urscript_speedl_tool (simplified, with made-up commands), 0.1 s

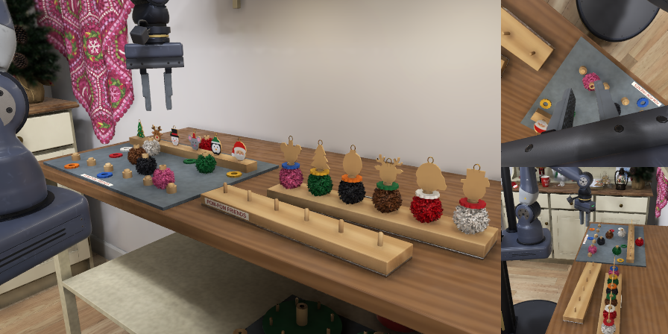R -193 137 919, 0 100 -1, -98 0 -21, 30. Base. Camera 348, -1 29 96, 100 3 0

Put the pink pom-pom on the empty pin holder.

speedl(in_tool([-0.072, -0.003, 0.097, -0.01, 0.01, -0.66]), a=5)
rq_move(186)
set_base([0.000, 0.000, 0.00])
